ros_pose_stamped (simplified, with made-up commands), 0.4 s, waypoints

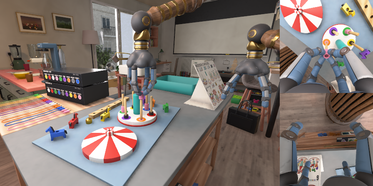R 408 11 130, 0 0 -100, 0 100 0, 195, tips 0 -110 179, 109 0 179, 0 109 179, -109 0 179. L 374 523 170, 0 0 -100, 51 86 0, 18, tips 0 19 178, 17 0 178, 0 -18 178, -19 0 178. Base. Camera -259 548 346, 96 -3 -28, -3 -100 0
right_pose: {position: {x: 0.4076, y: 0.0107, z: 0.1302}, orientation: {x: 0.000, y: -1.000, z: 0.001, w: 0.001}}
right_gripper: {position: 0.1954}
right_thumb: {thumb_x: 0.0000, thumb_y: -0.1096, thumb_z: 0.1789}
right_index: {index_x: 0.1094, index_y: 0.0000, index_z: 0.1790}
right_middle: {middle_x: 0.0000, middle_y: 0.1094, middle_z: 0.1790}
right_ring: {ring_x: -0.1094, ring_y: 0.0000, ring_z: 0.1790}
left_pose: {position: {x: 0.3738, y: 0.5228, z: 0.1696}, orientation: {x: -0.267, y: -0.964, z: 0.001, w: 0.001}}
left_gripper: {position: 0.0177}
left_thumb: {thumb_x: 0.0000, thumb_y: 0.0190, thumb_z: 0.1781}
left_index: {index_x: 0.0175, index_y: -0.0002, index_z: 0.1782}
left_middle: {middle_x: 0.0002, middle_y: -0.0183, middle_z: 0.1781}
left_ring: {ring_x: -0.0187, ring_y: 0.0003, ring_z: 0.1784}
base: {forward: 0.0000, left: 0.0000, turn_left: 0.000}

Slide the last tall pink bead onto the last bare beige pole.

right_pose: {position: {x: 0.4074, y: 0.0105, z: 0.1303}, orientation: {x: 0.000, y: -1.000, z: 0.001, w: 0.000}}
left_pose: {position: {x: 0.3728, y: 0.5252, z: 0.1254}, orientation: {x: -0.267, y: -0.964, z: 0.001, w: 0.001}}
left_gripper: {position: 0.0032}
left_thumb: {thumb_x: 0.0000, thumb_y: 0.0107, thumb_z: 0.1738}
left_index: {index_x: 0.0045, index_y: -0.0003, index_z: 0.1712}
left_middle: {middle_x: 0.0003, middle_y: -0.0056, middle_z: 0.1711}
left_ring: {ring_x: -0.0047, ring_y: 0.0003, ring_z: 0.1704}
